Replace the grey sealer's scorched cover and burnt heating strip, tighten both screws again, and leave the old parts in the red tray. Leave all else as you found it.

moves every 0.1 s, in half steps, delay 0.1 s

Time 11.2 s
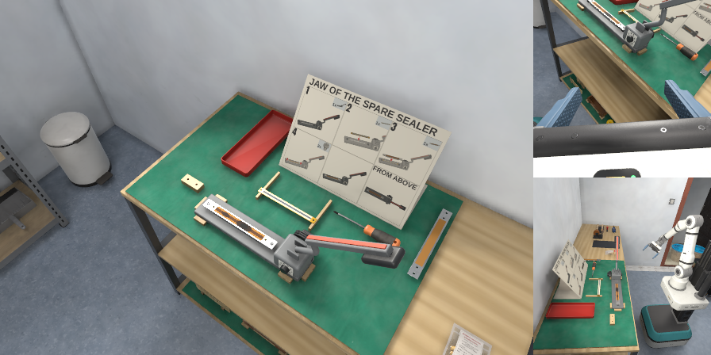C552 R506703283497545589592466520110e444612251

hold
R500496500
R500486500e500488500
R500474500e501472499
R500464500e503462500
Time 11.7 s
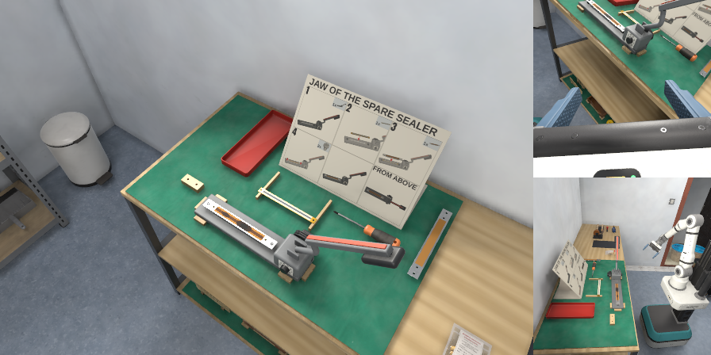C552 R506699283497545589592466520110e444609252

R500454500e496458501
R500446500e491456503
R500452500e496458501
R500460500e500460500
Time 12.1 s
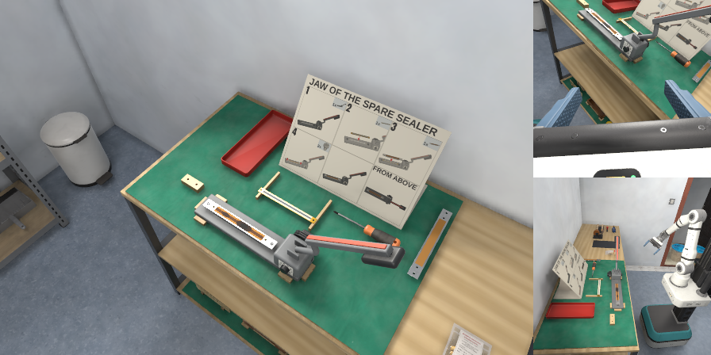C552 R506690283497545589592466520110e443600252

R500460500e500460500
R500458500e500460500
R500460500e501460499
R500462500e503460500
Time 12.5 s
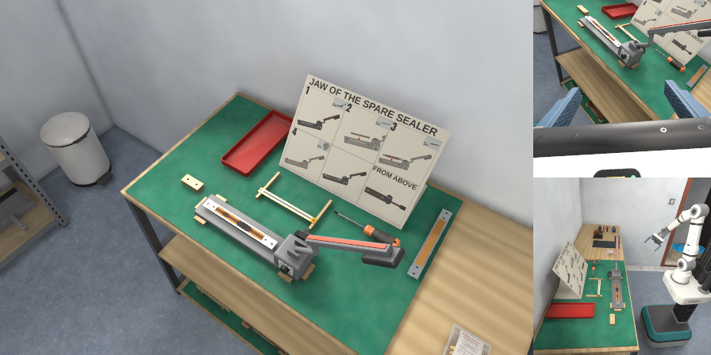C552 R506680283497545589592466520110e443591252

R500462500e501460499
R500462500e501460499
R500460500e500460500
R500460500e500460500
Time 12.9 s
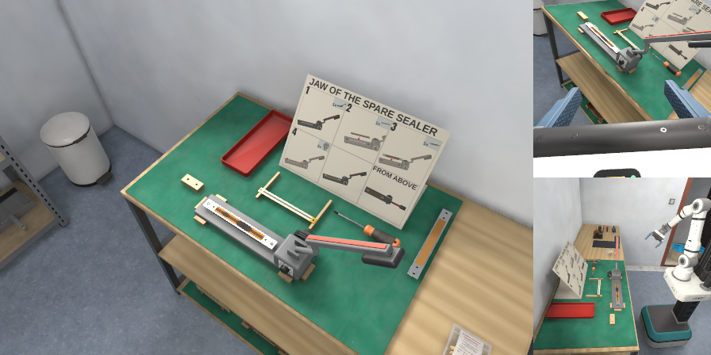C552 R506671283497545589592466520110e443582252

R500460500e500460500
R500462500e501460499
R500468500e507460499
R500480500e510470496
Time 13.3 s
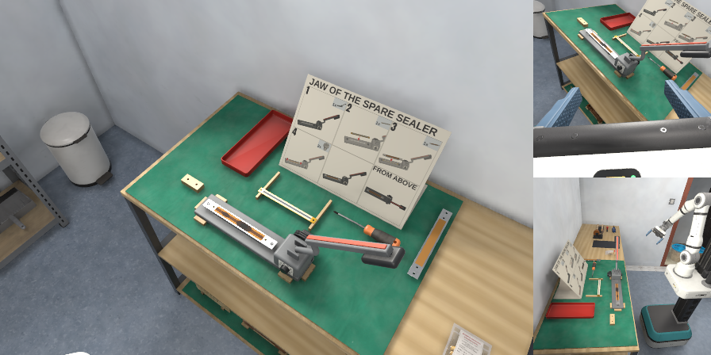C552 R506664283497545589592466520110e444574252

hold
hold
hold
hold
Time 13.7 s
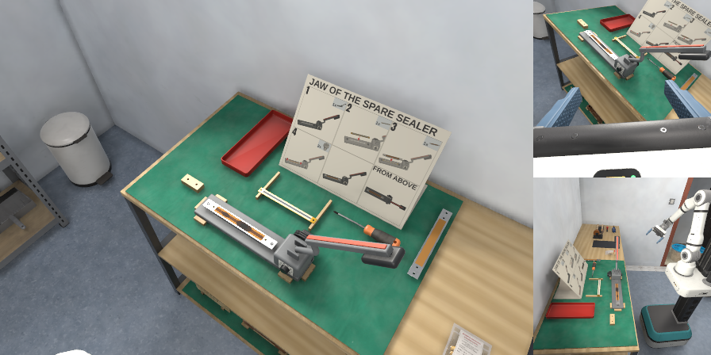C552 R506664283497545589592466520110e444572251

hold
B501500500
B507500500
B518500500
B528500500
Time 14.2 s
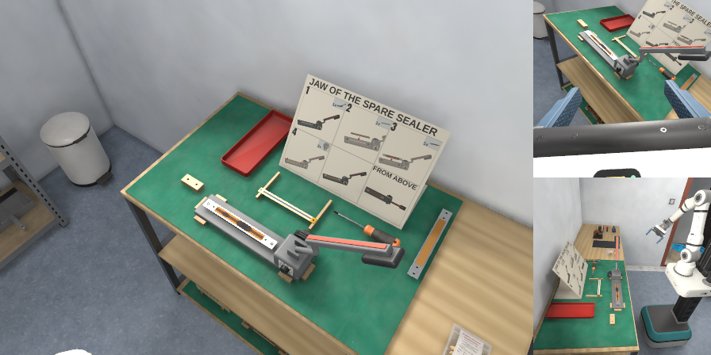C552 R508663285497545589592466520110e446572255

B536500500
B542500500
B546500501
B548500501
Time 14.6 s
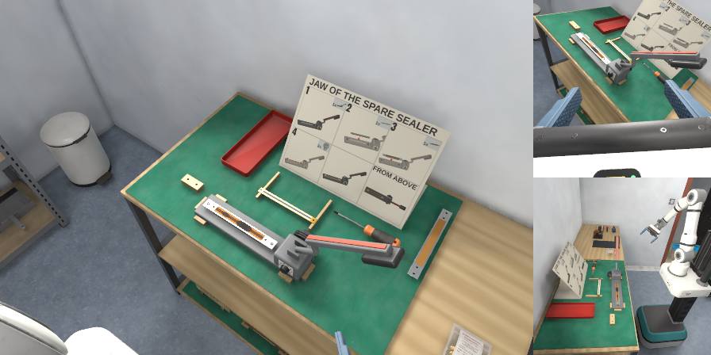C552 R516663299497545589592466520110e456572269

B546500501
B541500501
B534500501
B525500501
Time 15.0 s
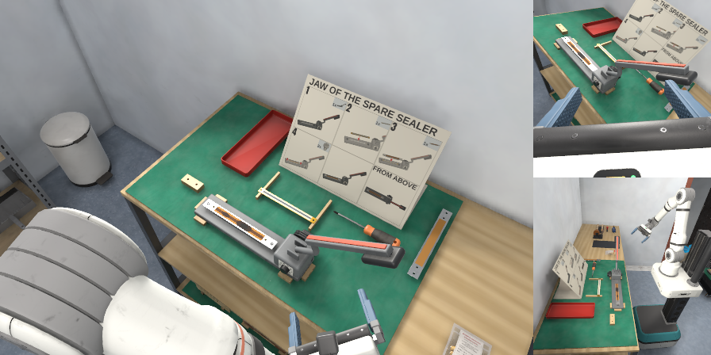C552 R526664315497545589592466520110e465572284

B514500501
hold
hold
hold
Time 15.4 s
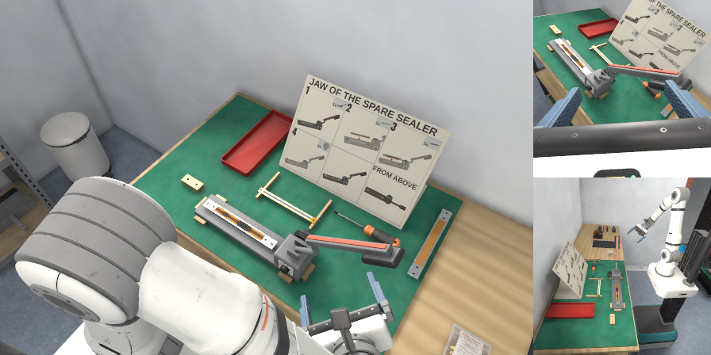C552 R529664319497545589592466520110e467572287

hold
hold
hold
R516518543486504486460 B500500500
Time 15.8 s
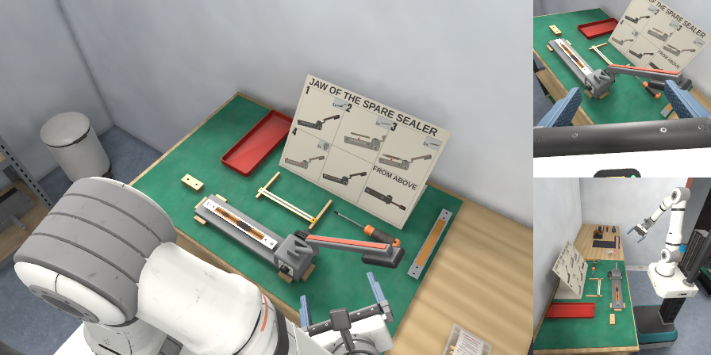C552 R529663319497545589592466520110e467572287

R531534587471510473460
R532532605458512465460
R530520599451510464460
R525514592445508467466
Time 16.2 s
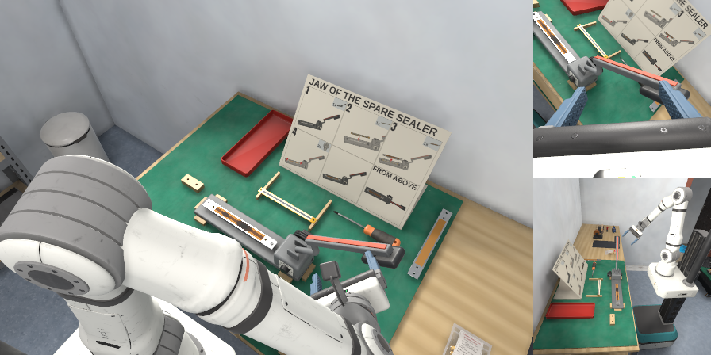C552 R535670337512564576585454525086e456570295

R524512588443506469500
R523508578449504477500
R522506568458500482500
R523510564462498487500
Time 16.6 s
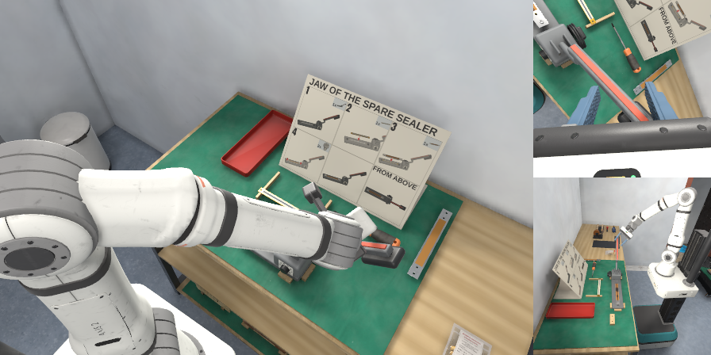C552 R539672355528584546577452541056e453570297

R524516568463496491500
R530530574462494492500
R540546581459492492500
R548562581459490492500
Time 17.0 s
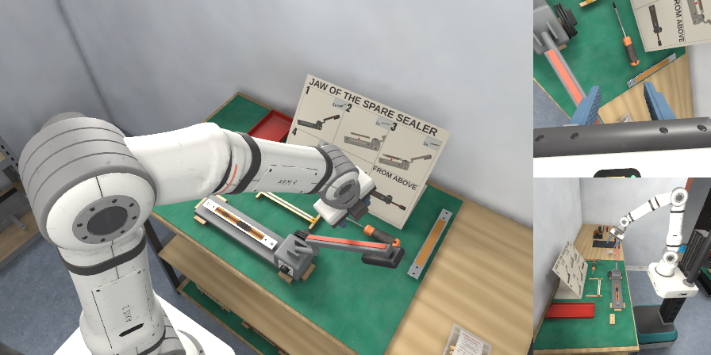C552 R544678370533592521572461557056e467573312

R551576573462488489500
R556586557465488490500
R556592543466490494500
R557598531468492498500
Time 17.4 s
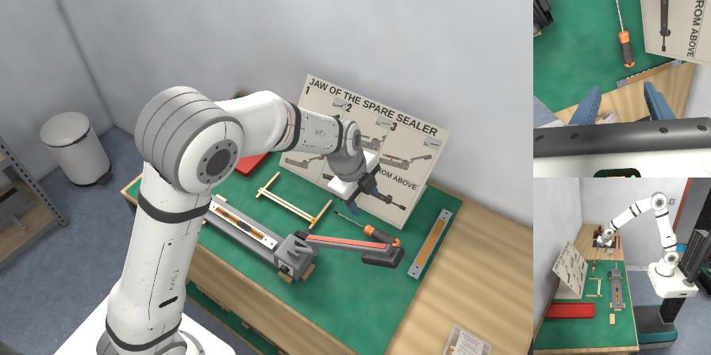C552 R556695385538593497565476572056e485586335

R556604521470492501500
R554604509473494504500
R551600501477494508500
R540580495484496507500
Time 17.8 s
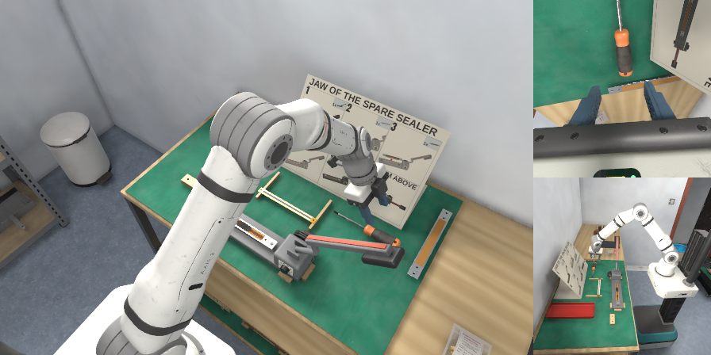C552 R567718389536591478561494579056e500606351

R521546493493498504500
R507518496
hold
hold
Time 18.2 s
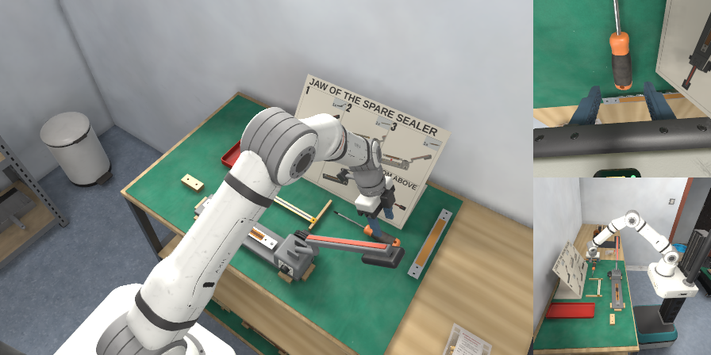C552 R572727388534590474560500580056e504612353

hold
hold
hold
R510528493
R520558486
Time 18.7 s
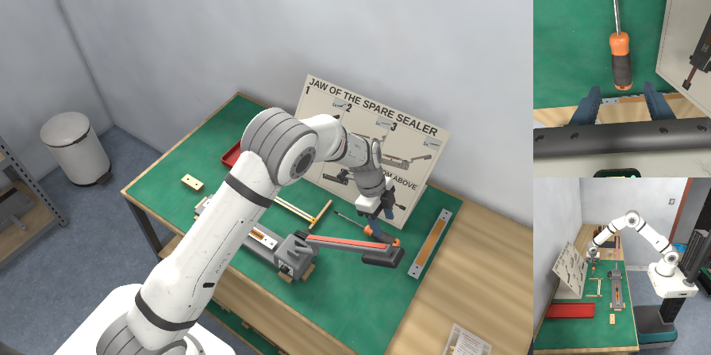C552 R572727388534590475560500580056e505613353

R524566482
R521554485
R514536489
R509524494
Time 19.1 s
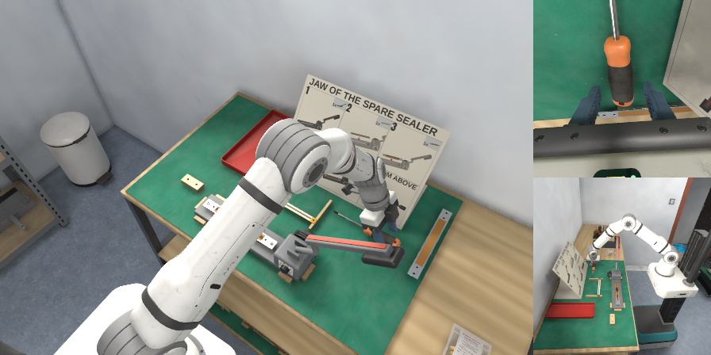C552 R577740385534590474560500580056e510621355

R503512497
hold
hold
R500498500500502500460
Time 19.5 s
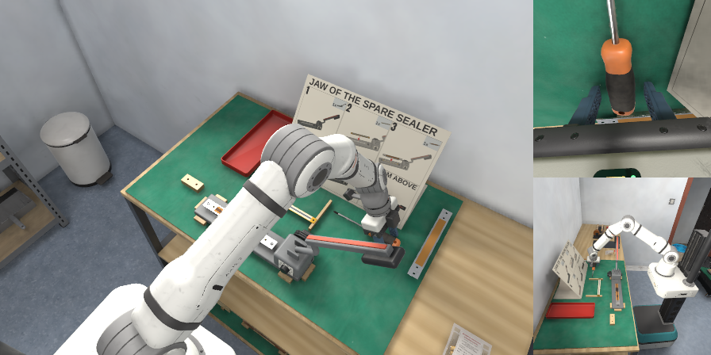C552 R577743384534590474560500580056e511622355

R500498500500502500460
R500500500500500500460
R500500500500498500460
R500500500500500500460
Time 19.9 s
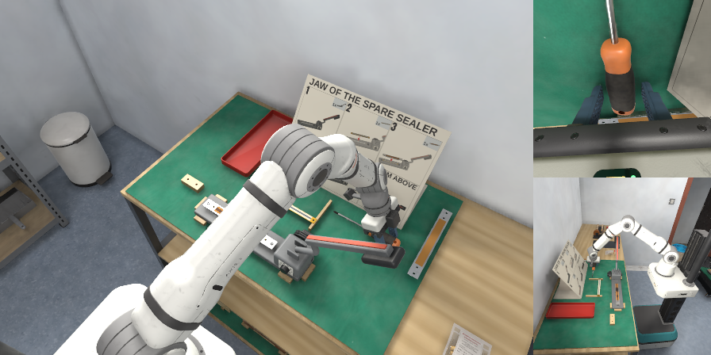C552 R577743384534590474561500580041e511622355

R500498500500500500463
hold
hold
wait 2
R499476499
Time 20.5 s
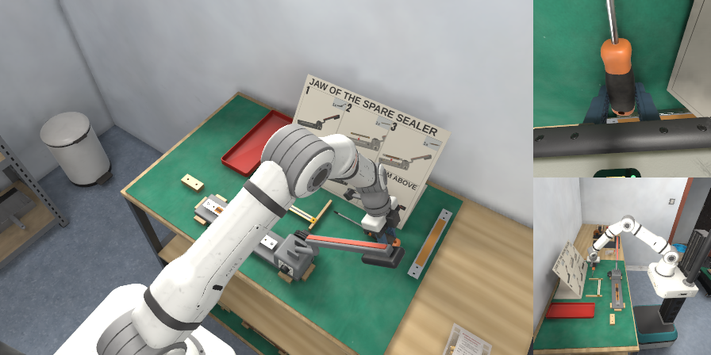C552 R577743384534590474560500580033e511622355

R494450503499498499500
R471438531494484491500
R442442561490470484500
R424448579489462480500
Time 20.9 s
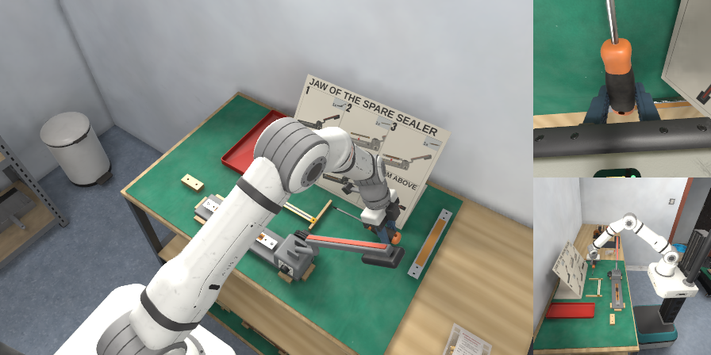C552 R573733389540588475553500585033e502614356

R418454582489460480500
R415460582492462480500
R410462582493462479500
R407464579495460477500
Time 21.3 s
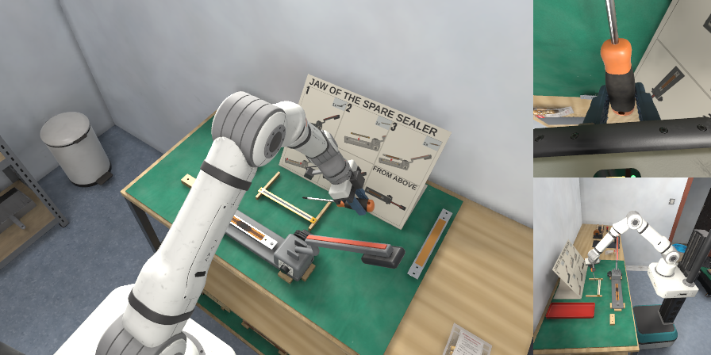C552 R555723407560579483527500596033e486607363

R405466578496460479500
R403470578499462479500
R400470578500462477500
R397472575503460477500
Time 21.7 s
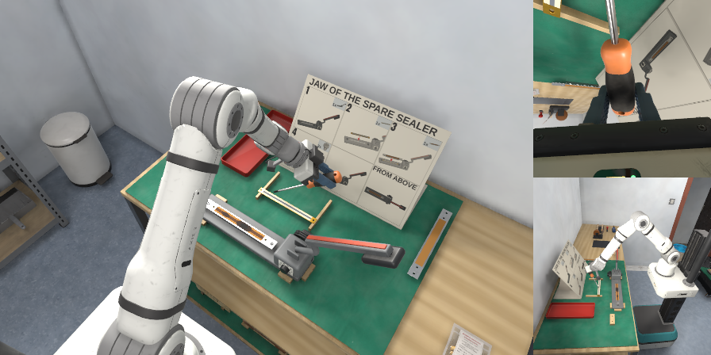C552 R534716424575567502497500600032e469604367

R397474572505460479500
R394476569505460479500
R390478570507460479500
R387480567509462480500
